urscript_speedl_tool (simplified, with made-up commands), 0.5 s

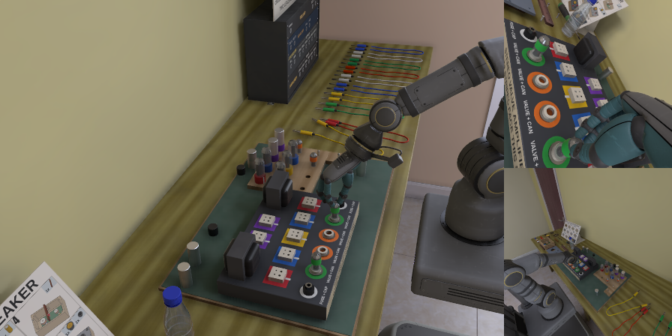R 148 674 864, 0 100 0, -97 0 -25, 7, tips 13 29 105, 18 48 105, 3 49 106. Base. Camera 781, -3 55 83, 100 5 0

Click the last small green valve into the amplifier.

speedl(in_tool([-0.070, -0.011, -0.062, 0.00, 0.00, 0.00]), a=5)
rq_move(154)
set_thumb([0.000, -0.021, -0.003])
set_index([0.000, 0.013, -0.001])
set_middle([0.000, 0.017, -0.002])
set_base([0.000, 0.000, 0.000])
